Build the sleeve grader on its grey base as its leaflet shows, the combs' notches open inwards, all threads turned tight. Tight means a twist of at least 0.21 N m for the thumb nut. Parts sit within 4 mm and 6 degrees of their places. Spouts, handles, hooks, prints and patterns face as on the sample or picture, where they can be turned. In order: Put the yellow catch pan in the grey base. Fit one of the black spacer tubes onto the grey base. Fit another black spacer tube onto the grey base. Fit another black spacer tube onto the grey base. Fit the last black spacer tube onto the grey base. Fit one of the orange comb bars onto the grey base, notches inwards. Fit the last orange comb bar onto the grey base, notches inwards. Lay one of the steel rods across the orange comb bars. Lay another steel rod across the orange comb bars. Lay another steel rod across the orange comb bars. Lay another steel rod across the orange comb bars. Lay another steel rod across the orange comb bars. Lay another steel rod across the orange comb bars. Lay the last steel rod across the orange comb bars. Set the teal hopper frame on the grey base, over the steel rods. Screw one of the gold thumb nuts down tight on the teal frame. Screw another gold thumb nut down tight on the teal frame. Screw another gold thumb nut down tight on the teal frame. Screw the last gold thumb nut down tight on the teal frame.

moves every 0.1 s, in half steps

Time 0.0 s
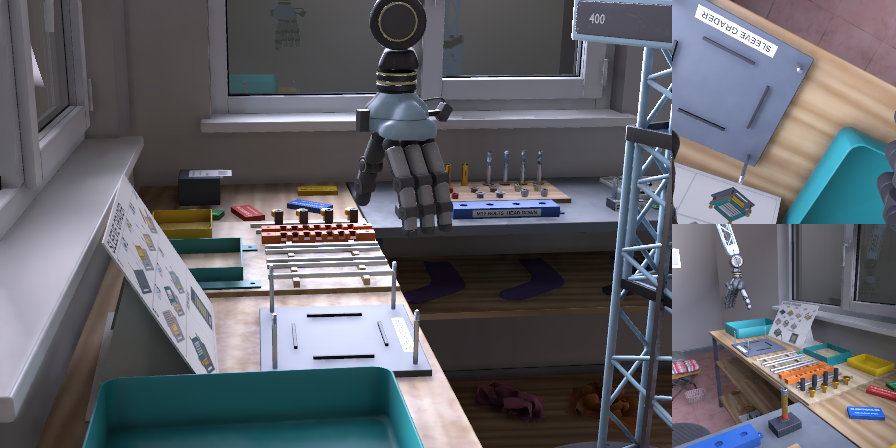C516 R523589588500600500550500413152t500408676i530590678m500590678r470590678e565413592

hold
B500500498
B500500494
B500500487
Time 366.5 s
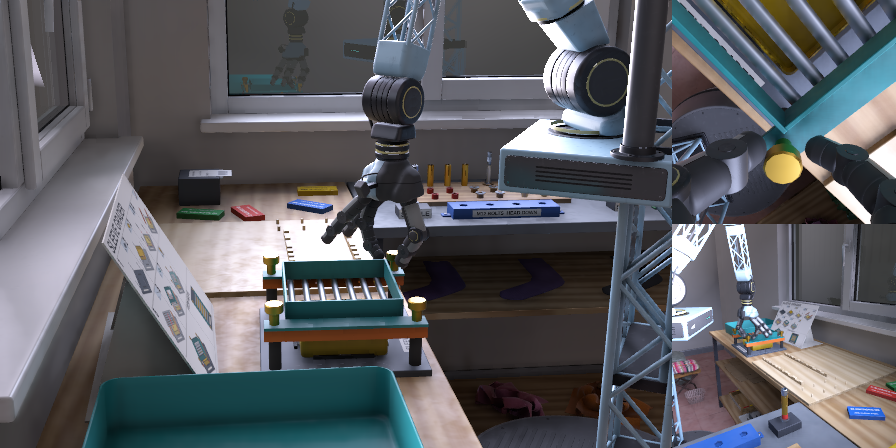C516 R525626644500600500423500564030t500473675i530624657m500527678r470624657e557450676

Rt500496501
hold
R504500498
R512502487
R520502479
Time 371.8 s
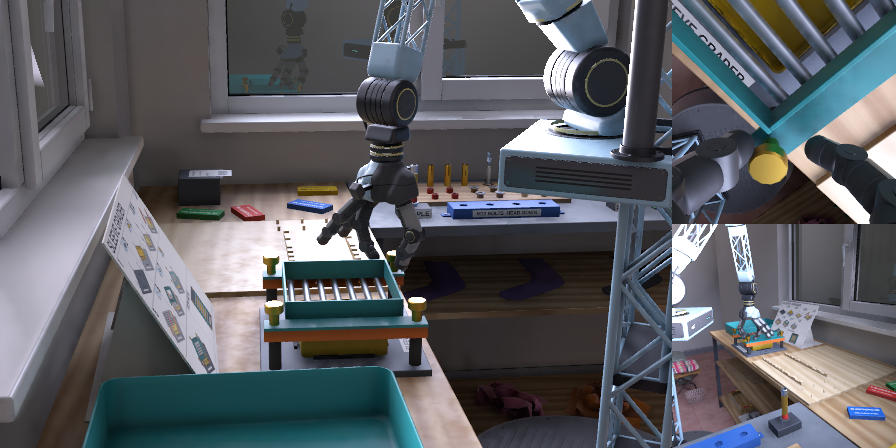C516 R524627646501600501422500563036t500467677i530624657m500526678r470624657e555451678

R532498504499458503500t500510498
R517500504500426500500t500507498
R500502500500438500500t500501500
Rt500499500
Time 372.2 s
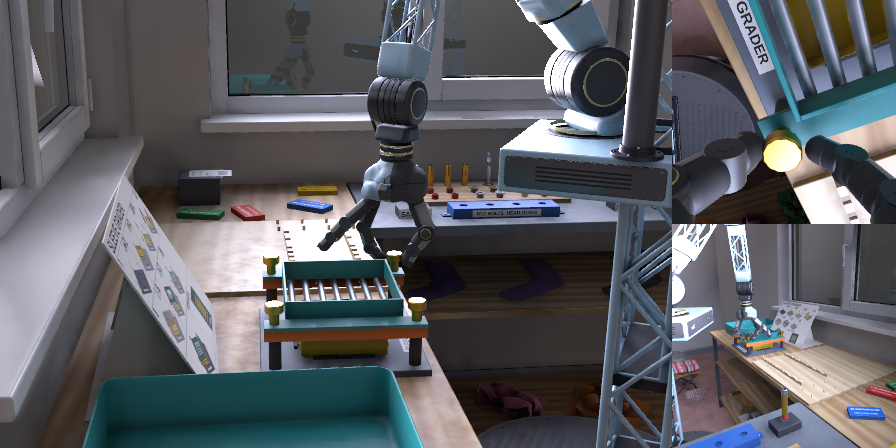C516 R527627647500600500405499530031t500473676i530624657m500527678r470624657e555451680

R503500501500496500500t500498500
hold
hold
hold
Rt500501500m500498500
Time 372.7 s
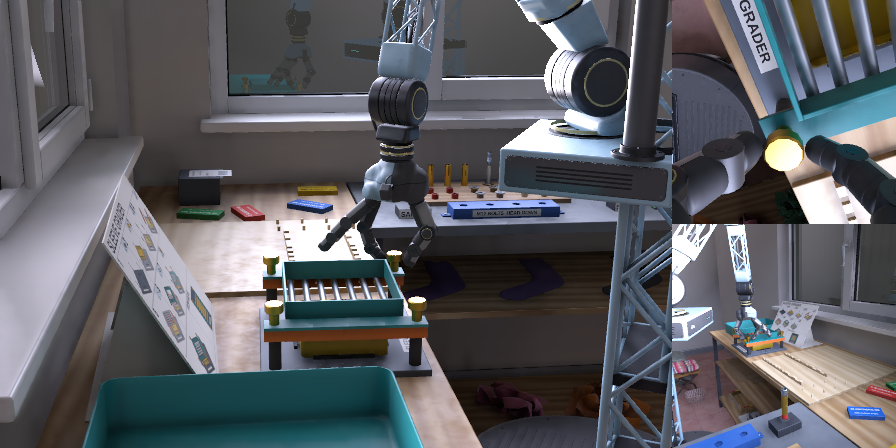C516 R527627647500600500405500530032t500471675i530624657m500527678r470624657e555451680

Rt500504500m500495500
Rm500495500
Rt500504500m500495500
Rt500503499m500493498
Rt500512496i500495505m500479492r500494505
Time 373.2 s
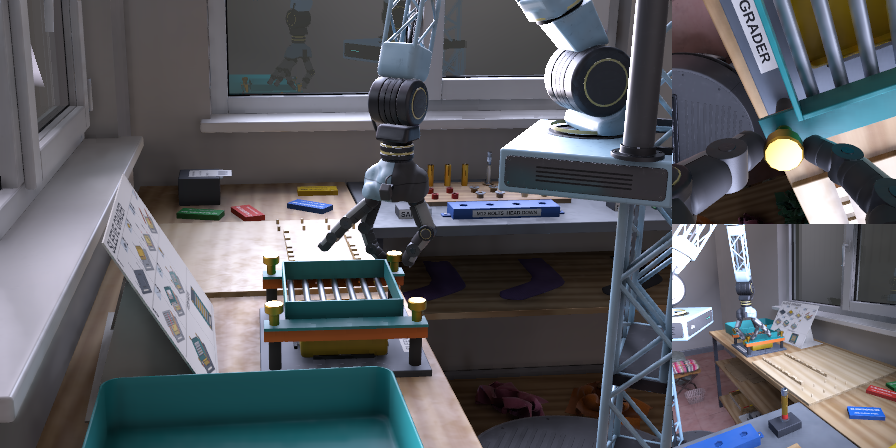C516 R527627647500600500405500530026t500474676i530624657m500523678r470624657e555451680

Rt500521491i500493506m500467484r500493506
Rt500523490i500493506m500464482r500492506
Rt500524490i500492506m500464482r500492506
Ri500492506r500492506
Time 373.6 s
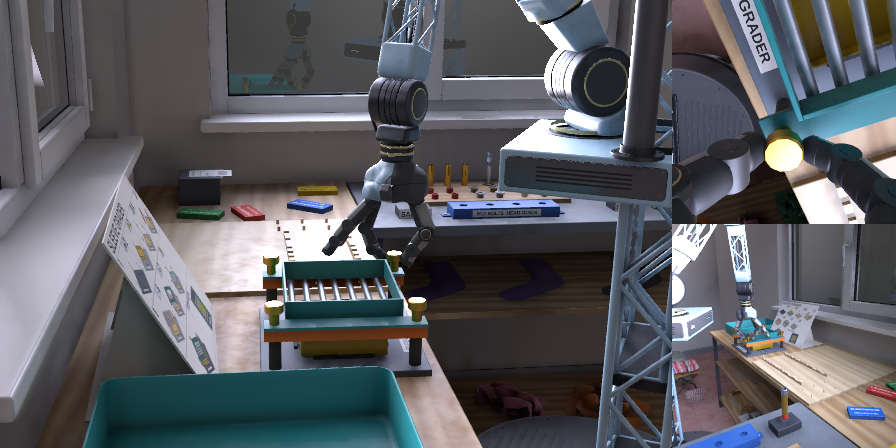C516 R527628647500600500405500530023t500476675i530615665m500522678r470615665e555451680

R500498500500502500500t500523491i500492506r500492505
R500498500500514500500i500492505r500492505
R500498500500528500500i500492505r500492505
R500498500500538500500i500494504r500492505
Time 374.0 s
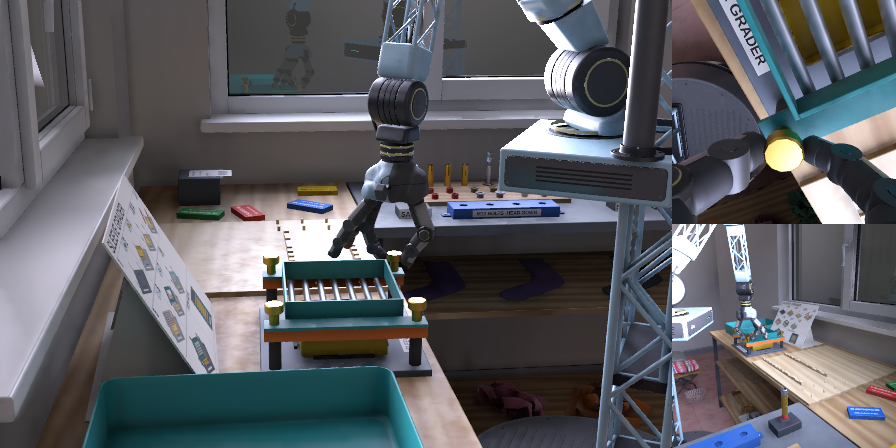C516 R527628647500600500408500539023t500476675i530607671m500522678r470606670e556451679

R500498500500540500500i500493504r500492505
R500498500500540500500i500495502r500492504
R500498500500538500500i500498501
R500498500500530500500i500497501
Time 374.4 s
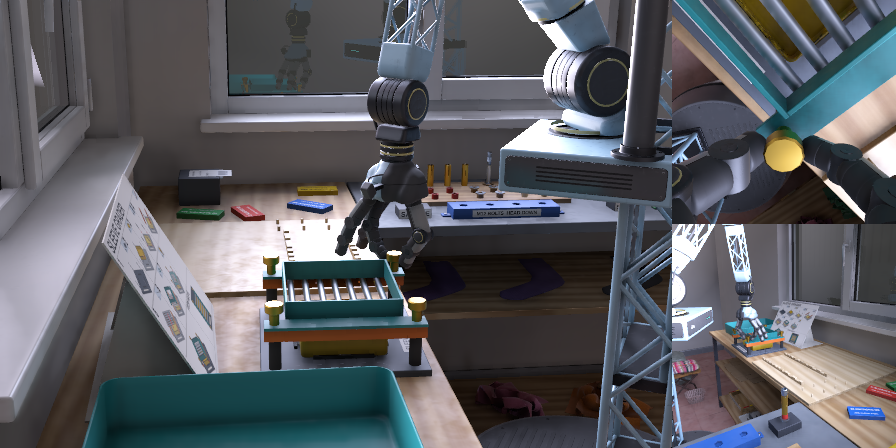C516 R527628647500600500423500564023t500476675i530601674m500522678r470597675e557450676

R501500502500494500500i500496502r500497501
hold
hold
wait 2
Rt500517494i500499500m500472488
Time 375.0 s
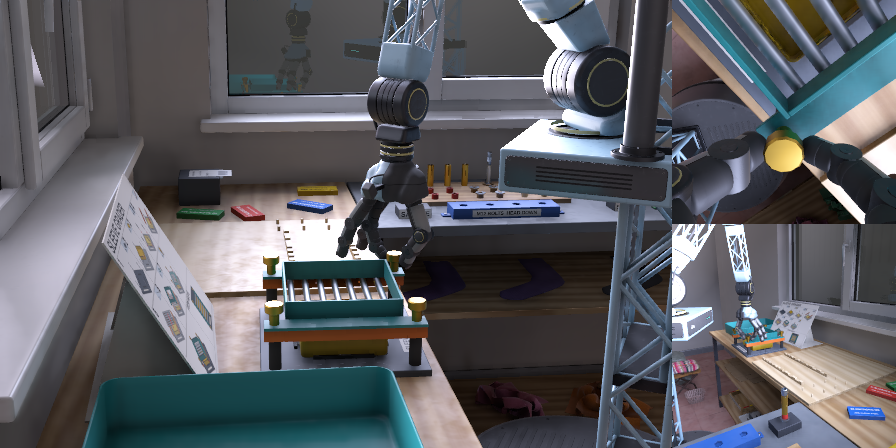C516 R527628647500600500420500559024t500475675i530596676m500522678r470594676e557450676

Rt500506498m500490497
Rt500499500i500501500m500500501
Ri500501500m500501500
hold
Rt500499500m500500499
R500500500t500497500m500502500
Rt500493500i500509495m500507500r500510495
Rt500492500i500516491m500507500r500517491
Rt500496501i500516490m500505500r500517491
